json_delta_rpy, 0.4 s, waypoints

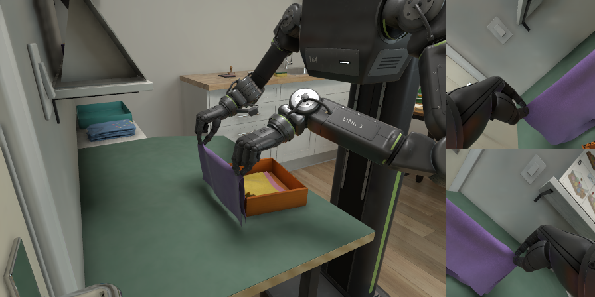R 463 -111 155, 36 1 -93, 93 2 36, 0, tips 12 34 104, 14 45 105, 6 38 53, -8 36 47, -18 35 43. L 455 114 156, 36 0 -93, -93 -3 -36, 0, tips 14 -34 103, 14 -45 104, 5 -37 52, -8 -36 47, -18 -35 42. Base. Camera 719 611 435, -38 -85 -37, -91 41 -1

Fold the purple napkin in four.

{"right": {"position": {"x": -2.6, "y": 0.0, "z": -0.7}, "rotation": {"roll": 0.0, "pitch": 0.2, "yaw": 0.0}, "thumb": {"thumb_x": 1.7, "thumb_y": 9.4, "thumb_z": -2.8}, "index": {"index_x": 1.4, "index_y": -8.6, "index_z": -4.6}, "ring": {"ring_x": -0.5, "ring_y": -0.5, "ring_z": -0.4}, "little": {"little_x": 0.5, "little_y": -0.7, "little_z": 0.5}}, "left": {"position": {"x": -2.6, "y": -0.1, "z": -0.5}, "rotation": {"roll": 0.1, "pitch": 0.1, "yaw": 0.0}, "thumb": {"thumb_x": 0.2, "thumb_y": -6.5, "thumb_z": -2.2}, "index": {"index_x": 1.3, "index_y": 7.6, "index_z": -2.9}, "middle": {"middle_x": 0.0, "middle_y": -0.1, "middle_z": 0.0}, "ring": {"ring_x": -0.1, "ring_y": -0.2, "ring_z": -0.1}, "little": {"little_x": 0.5, "little_y": 0.7, "little_z": 0.6}}, "base": {"forward": 0.2, "left": 0.0, "turn_left": 0.0}}
